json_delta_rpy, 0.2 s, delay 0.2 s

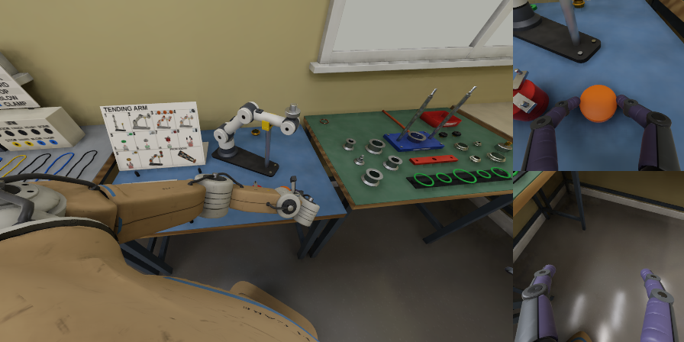R 443 -541 121, 49 -43 -76, -64 -77 2, 126, tips 0 -74 146, 0 74 147. L 531 133 15, 63 43 -64, 56 -83 0, 54, tips 0 35 146, 0 -35 147. Base. Head 28 47. Camera 92 35 611, 60 32 -73, 47 -88 0

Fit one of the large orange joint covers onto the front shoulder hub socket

{"left": {"position": {"x": -0.1, "y": 0.5, "z": 9.8}, "rotation": {"roll": -0.1, "pitch": -0.3, "yaw": 0.2}, "grip": 0.28, "thumb": {"thumb_x": 0.0, "thumb_y": -4.5, "thumb_z": -1.8}, "index": {"index_x": 0.0, "index_y": 5.2, "index_z": -3.1}}}
